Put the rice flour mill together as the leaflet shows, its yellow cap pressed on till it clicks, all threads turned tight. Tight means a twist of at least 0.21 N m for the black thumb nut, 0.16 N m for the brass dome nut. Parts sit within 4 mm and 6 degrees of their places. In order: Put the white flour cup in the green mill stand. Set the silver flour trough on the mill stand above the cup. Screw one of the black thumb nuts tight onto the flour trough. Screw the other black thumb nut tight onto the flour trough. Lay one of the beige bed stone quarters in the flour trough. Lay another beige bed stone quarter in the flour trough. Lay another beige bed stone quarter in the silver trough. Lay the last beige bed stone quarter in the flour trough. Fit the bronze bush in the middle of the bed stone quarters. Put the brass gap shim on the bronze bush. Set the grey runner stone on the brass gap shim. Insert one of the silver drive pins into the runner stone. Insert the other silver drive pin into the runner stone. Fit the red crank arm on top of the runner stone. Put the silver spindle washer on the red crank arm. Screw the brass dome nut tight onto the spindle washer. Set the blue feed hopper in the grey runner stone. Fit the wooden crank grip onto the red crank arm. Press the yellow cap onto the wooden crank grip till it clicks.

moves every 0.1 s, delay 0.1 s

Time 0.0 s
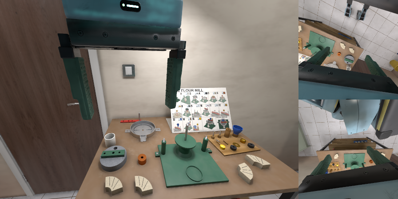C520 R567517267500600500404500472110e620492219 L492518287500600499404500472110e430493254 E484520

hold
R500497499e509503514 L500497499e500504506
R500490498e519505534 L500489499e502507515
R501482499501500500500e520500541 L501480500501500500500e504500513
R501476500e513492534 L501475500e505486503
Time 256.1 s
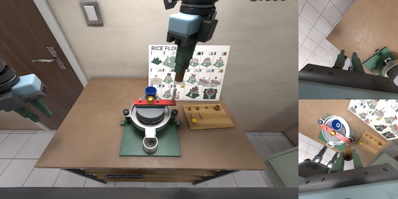C547 R521543320501600501570499571024e589499284 L415572298500600499585501552024e359528247 E500547

hold
hold
hold
hold
hold
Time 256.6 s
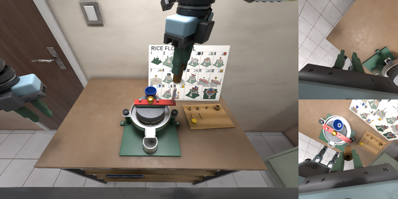C547 R520544320501600501570499571024e589499285 L415572298500600499585501552024e359528247 E500547

R501509501
R502517501500500501500
R503519501
R502515501
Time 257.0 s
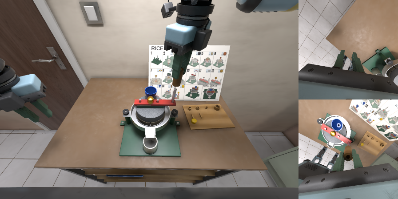C547 R520549320501600501570499571024e590501285 L415572298500600499585501552024e359528247 E500547

R500509500
hold
R500500500
hold
hold
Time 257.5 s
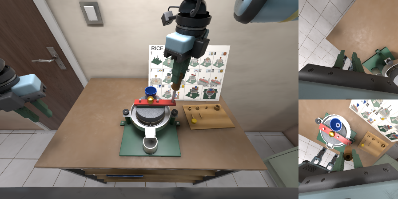C547 R521552320500600501570499571024e591503286 L415572298500600499585501552024e359528247 E500547

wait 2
R499500500
R499502500
R500503500
R500504500
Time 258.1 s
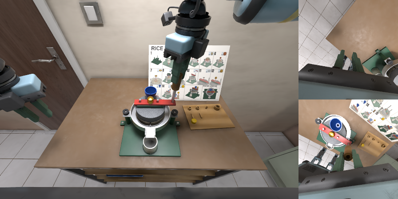C547 R520553320500600501570499571024e591503286 L415572298500600499585501552024e359528247 E500547

R500504500
R500504500
hold
hold
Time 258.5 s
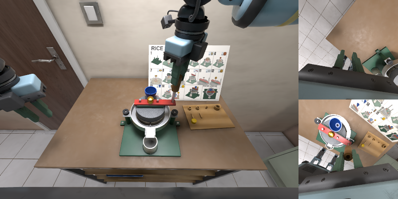C547 R521554320500600501570499571024e591504287 L415572298500600499585501552024e359528247 E500547

hold
R500509500
R500518500
R501522500
R501521501e503506502
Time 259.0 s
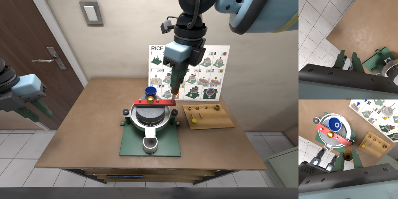C547 R521558320500600500570499571024e592506287 L415572298500600499585501552024e359528247 E500547

R500522500
R500520500
R500514500
R500509501
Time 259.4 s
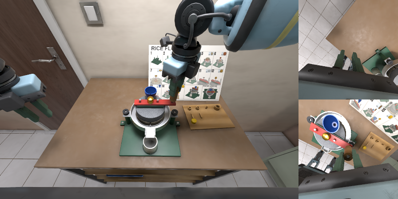C547 R521567320500600501570499571024e592509289 L415572298500600499585501552024e359528247 E500547

R500504501
hold
R500500500
hold
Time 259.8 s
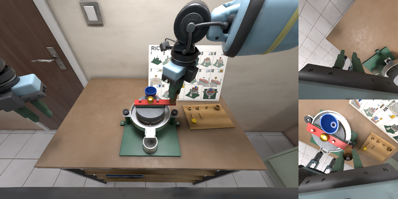C547 R521570320500600501570499571024e592510289 L415572298500600499585501552024e359528247 E500547

R500500500500500500516
hold
hold
hold
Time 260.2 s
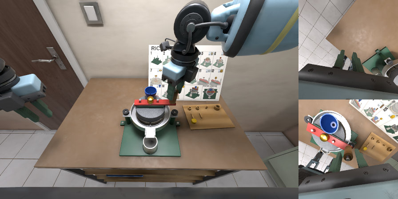C547 R521570320500600501570499571040e592510289 L415572298500600499585501552024e359528247 E500547

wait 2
R500491500
R500480499
R503469499
R508466500500501500500
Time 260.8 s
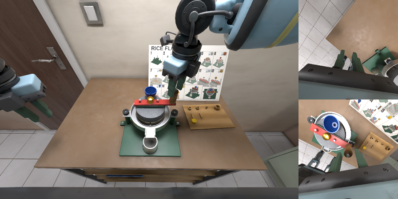C547 R521564320500600501570499571040e592508289 L415572298500600499585501552024e359528247 E500547

R520474501500509500500e513488487
R533487501500517500500e523493484
R546501502500523500500e532501482
R552512502500525499500
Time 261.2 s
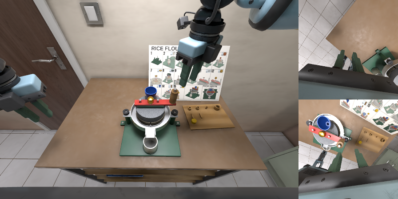C547 R532555321500600501581499558040e598504283 L415573298500600499585501552024e359528247 E500547

R548521502500524499500
R539528502500521499500
R526535501499513500500
R514538501
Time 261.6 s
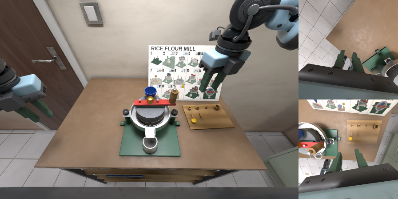C547 R551565322501600501596498528040e613509276 L415573298500600499585501552024e359528247 E500547

R506540501e506514502
R502541500
R500541500
R500540500
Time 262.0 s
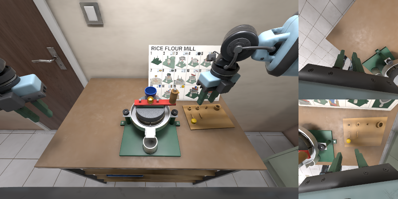C547 R554583322501600500596499527040e616517277 L415573298500600499585501552024e359528247 E500547

R500533500
R500525500
R500515500
R500508500
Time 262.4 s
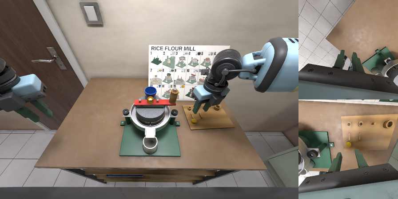C547 R554596322501600500596499527040e616523279 L415573298500600499585501552024e359528247 E500547

R499503500
hold
R500500500
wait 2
R501510500e499500501
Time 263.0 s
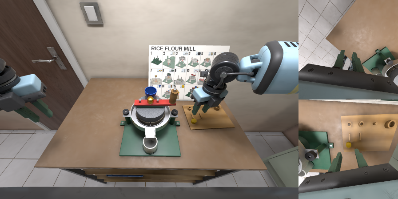C547 R553597322501600500596499527040e616524280 L415573298500600499585501552024e359528247 E500547

R501522501
R501529501
R501532501
R501530501501501500500
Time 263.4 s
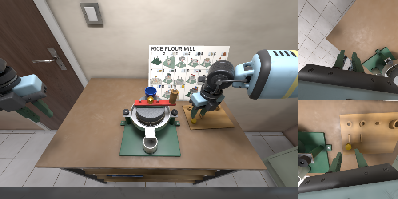C547 R554606322501600500596499527040e616527281 L415573298500600499585501552024e359528247 E500547

R501525501
R501517500
R500510500
R500505500
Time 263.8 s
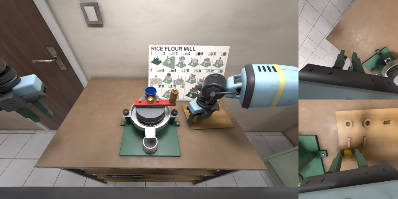C547 R554616322501600501596499526040e615532283 L415573298500600499585501552024e359528247 E500547

hold
hold
hold
R500499500500500500472
hold
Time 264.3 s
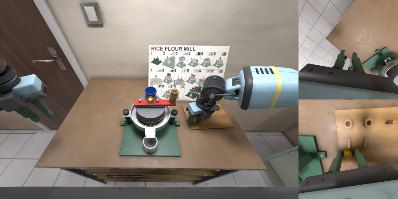C547 R554618322501600501596499526040e615533283 L415573298500600499585501552024e359528247 E500547

hold
hold
hold
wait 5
R500489500
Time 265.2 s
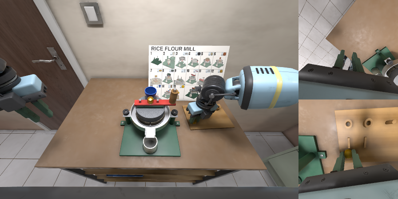C547 R554618322501600501596499526023e615533283 L415573298500600499585501552024e359528247 E500547

R500476500
R499464499e502480494
R499458499
R498455500
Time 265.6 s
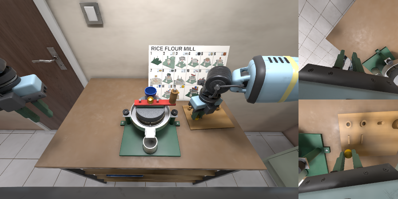C547 R554606322501600501596499526023e616528281 L415573298500600499585501552024e359528247 E500547

R497456499
R493457499500499500500
R489456499e493480498
R482455499499497500500e486477502
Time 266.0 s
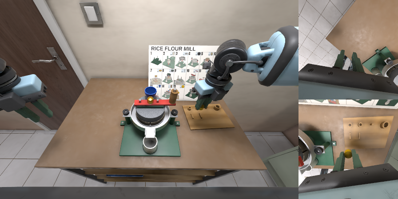C547 R552586322501600501596499527023e616520278 L415573298500600499585501552024e359528247 E500547

R475454499499494500500e481477505
R467454498500491500500e474476508
R460456498500489500500
R455457497500489500500
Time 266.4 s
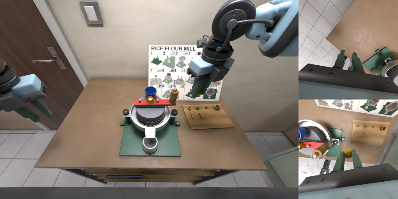C547 R540566321501600501593499536023e608510280 L415573298500600499585501552024e359528247 E500547

R455461497500490500500
R464472498500492500500
R474484499500494500500
R486495500
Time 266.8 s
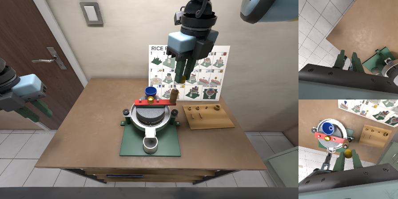C547 R522552320501600501587499549023e593502285 L415573298500600499585501552024e359528247 E500547

R496503500500499500500
hold
R500502500
hold
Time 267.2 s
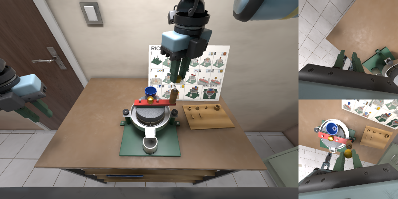C547 R520552320501600501586498551023e590502286 L415573298500600499585501552024e359528247 E500547

hold
hold
R502509501
R502518502
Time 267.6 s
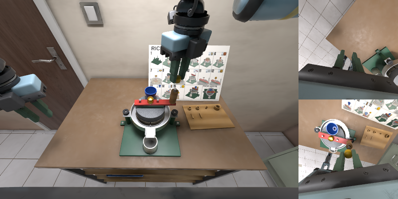C547 R520552320501600501586498551023e590502286 L415573298500600499585501552024e359528247 E500547

R502520502e503505502
R501516501
R500508501
hold
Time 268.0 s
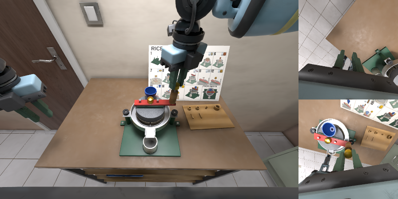C547 R521560320501600501586499551023e591504287 L415573298500600499585501552024e359528247 E500547

R500500500
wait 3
R500501500
R500502500
R500504500
